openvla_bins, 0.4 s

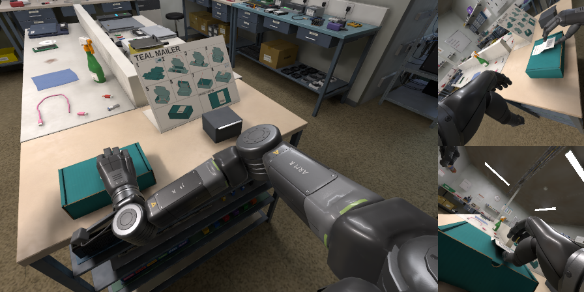R -297 61 586, -43 -4 90, -30 -93 -19, 32, tips 14 23 125, 22 70 125, 4 70 125, -12 70 122, -27 72 110. L -565 90 446, 4 61 79, -31 76 -57, 83, tips 15 2 125, 21 -96 126, 4 -95 125, -12 -96 122, -27 -95 107. Base. Head -27 42. Camera 546, 1 -73 -68

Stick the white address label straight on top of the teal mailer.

127 129 131 88 145 110 23 129 143 124 127 122 127 128 124 127 128 125 128 128 124 128 128 128 128 128 128 128 221 128 128 128 128 128 128 128 128 128 128 128 128 128 128 128 128 128 128 128 128
